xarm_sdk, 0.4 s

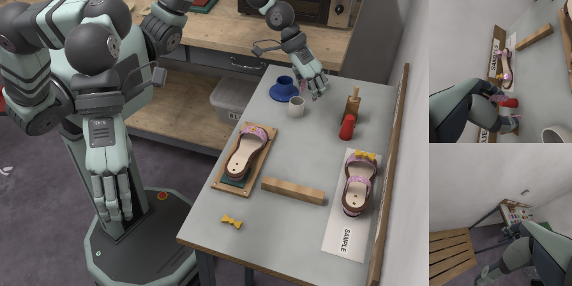R 541 -293 1258, 0 -1 -100, 72 -69 0, 81, tips 13 -10 103, 18 89 104, 3 90 105, -11 90 102. L 524 296 1062, 9 25 -97, -93 36 1, 46, tips 13 -9 105, 17 -68 105, 3 -68 105, -10 -62 102. Base. Camera 906 -482 1721, -48 52 -71, 77 64 -6
right.set_servo_cartesian([541.1, -293.3, 1258.1, 179.9, 0.4, 46.4])
right.set_gripper_position(850)
right.move_thumb(12.5, -10.3, 103.3)
right.move_index(17.8, 89.0, 104.3)
right.move_middle(3.3, 89.6, 105.3)
right.move_ring(-10.5, 89.9, 102.2)
left.set_servo_cartesian([524.1, 295.7, 1061.9, 179.6, 15.2, -111.1])
left.set_gripper_position(487)
left.move_thumb(12.6, -9.4, 104.8)
left.move_index(17.3, -68.0, 105.3)
left.move_middle(3.3, -68.3, 105.2)
left.move_ring(-10.2, -62.2, 102.4)
base.move(0.0, 0.0, 0.0)

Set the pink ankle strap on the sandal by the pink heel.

right.set_servo_cartesian([541.2, -293.8, 1257.9, 180.0, 0.3, 46.4])
left.set_servo_cartesian([506.8, 206.8, 1052.9, 179.3, 15.2, -97.2])
left.set_gripper_position(329)
left.move_thumb(12.8, -20.4, 103.8)
left.move_index(17.0, -60.7, 104.5)
left.move_middle(3.5, -64.2, 104.3)
left.move_ring(-10.3, -62.7, 102.3)
base.move(-0.1, 0.0, 0.0)
